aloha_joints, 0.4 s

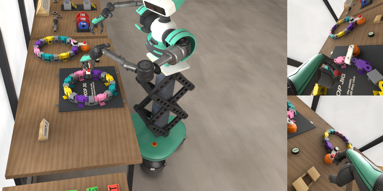R joints 97 132 -95 125 87 -48 3, 298 -530 147, 2 2 -100, 98 -18 1, 37, tips 15 21 124, 23 73 126, 6 73 126, -10 40 66, -21 39 60. L joints 85 21 -84 90 72 -55 12, 513 -95 128, 1 -2 -100, -52 85 -2, 13, tips 15 -32 124, 24 -59 126, 5 -59 125, -10 -43 56, -22 -42 51. Torso joints 249. Base. Camera 1001 1449 1187, -40 -68 -62, -89 45 8
[1.489, 0.370, -1.459, 1.579, 1.253, -0.956, 0.216, 0.13, 0.015, -0.032, 0.124, 0.024, -0.059, 0.126, 0.005, -0.059, 0.125, -0.010, -0.043, 0.056, -0.022, -0.042, 0.051, 1.689, 2.312, -1.655, 2.175, 1.511, -0.842, 0.059, 0.39, 0.015, 0.021, 0.124, 0.023, 0.073, 0.126, 0.006, 0.073, 0.126, -0.010, 0.040, 0.066, -0.021, 0.039, 0.060, 0.249, 0.000, 0.000, 0.000]

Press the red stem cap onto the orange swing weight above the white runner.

[1.496, 0.029, -1.462, 1.267, 1.388, -0.932, -0.051, 0.00, 0.017, -0.047, 0.120, 0.022, -0.050, 0.123, 0.005, -0.053, 0.122, -0.011, -0.042, 0.056, -0.021, -0.042, 0.051, 1.689, 2.311, -1.656, 2.174, 1.511, -0.841, 0.058, 0.39, 0.015, 0.021, 0.124, 0.023, 0.072, 0.126, 0.006, 0.072, 0.126, -0.010, 0.040, 0.066, -0.021, 0.039, 0.060, 0.249, 0.000, 0.000, 0.000]
